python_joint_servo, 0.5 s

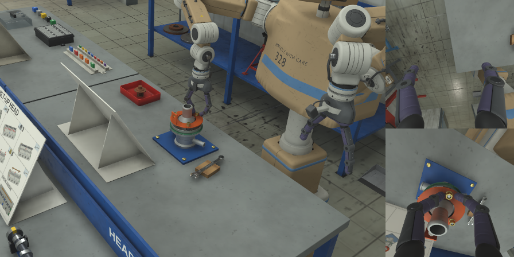R joints 106 29 -117 121 -67 3 59, 323 -216 134, 0 -1 -100, -51 86 0, 19, tips 0 -18 146, 0 17 147. L joints -24 147 24 89 -76 50 -149, 372 428 382, 0 0 -100, 0 -100 0, 126, tips 0 75 146, 0 -74 147. Torso joints 603. Base. Camera 1099 991 961, -45 -72 -53, -87 50 6
right.servo_j([1.854, 0.498, -2.038, 2.105, -1.169, 0.047, 1.027])
right.gripper.move(0.019)
right.move_thumb(0.000, -0.018, 0.146)
right.move_index(0.000, 0.017, 0.147)
left.servo_j([-0.415, 2.558, 0.424, 1.557, -1.328, 0.868, -2.608])
left.gripper.move(0.126)
left.move_thumb(0.000, 0.075, 0.146)
left.move_index(0.000, -0.074, 0.147)
torso.move(0.603)
base.move(0.000, 0.000, 0.000)

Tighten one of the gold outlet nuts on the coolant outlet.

right.servo_j([1.854, 0.499, -2.039, 2.099, -1.168, 0.047, 1.020])
right.gripper.move(0.010)
right.move_thumb(0.000, -0.013, 0.146)
right.move_index(0.000, 0.013, 0.146)
left.servo_j([-0.417, 2.559, 0.424, 1.555, -1.327, 0.869, -2.609])
